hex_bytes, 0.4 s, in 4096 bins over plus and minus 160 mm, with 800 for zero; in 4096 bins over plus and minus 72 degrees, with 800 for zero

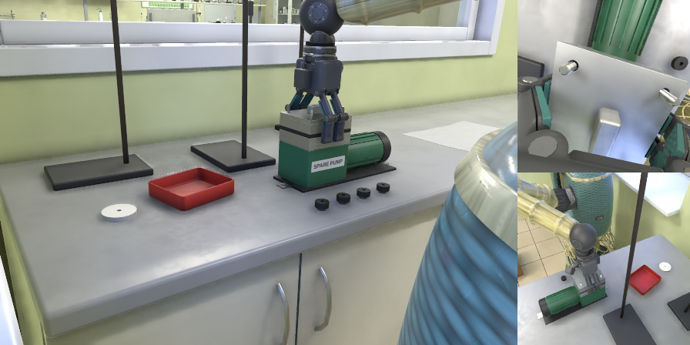R 118 215 890, -1 100 1, 56 1 -83, 96. Camera 320, 1 32 95, 100 -2 0

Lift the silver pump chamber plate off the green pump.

7FB7FB6E68008008003BB
